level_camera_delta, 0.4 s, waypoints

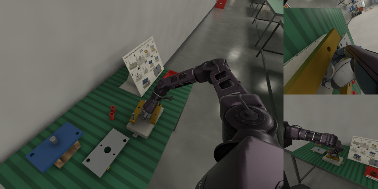R 62 644 504, -31 94 14, -41 0 -91, 38, tips 12 14 104, 20 65 105, 6 64 105, -8 36 47, -18 35 42. Base. Camera 1493, 4 69 72, 100 -5 0

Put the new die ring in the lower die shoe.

R505500498501500501485t502524494i499486497m500489497r500499501l501499501
